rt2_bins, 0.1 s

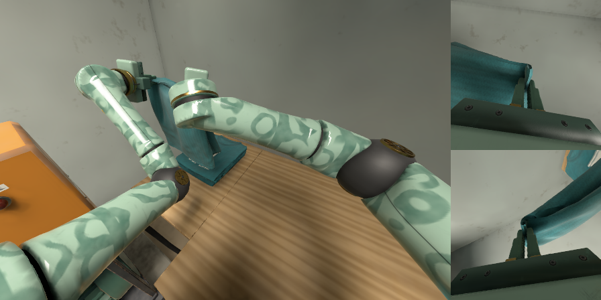R 560 215 458, 89 42 -17, -23 10 -97, 7. L 650 415 456, 98 6 -17, 17 -7 98, 8. Base. Head 14 38. Camera 154 23 588, 77 19 -61, 24 -97 0

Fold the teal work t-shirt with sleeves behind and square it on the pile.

0 128 128 128 128 128 128 240 128 128 128 128 128 128 240 128 128 128 128 128
